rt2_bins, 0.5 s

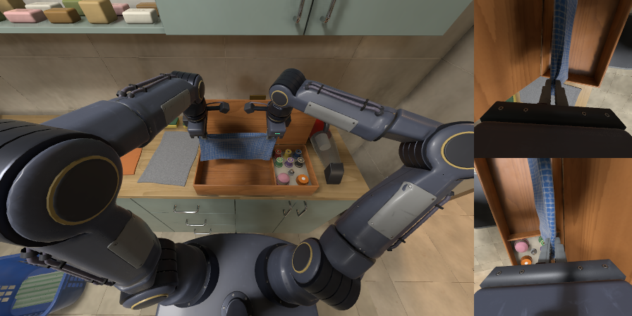R 473 -120 233, 27 0 -96, 96 0 27, 7. L 472 122 233, 26 0 -97, -97 0 -26, 7. Base. Head 0 53. Camera 47 0 651, 61 0 -80, 0 -100 0

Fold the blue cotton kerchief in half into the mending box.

0 150 128 119 127 95 127 245 150 128 119 128 94 126 246 128 128 128 128 128
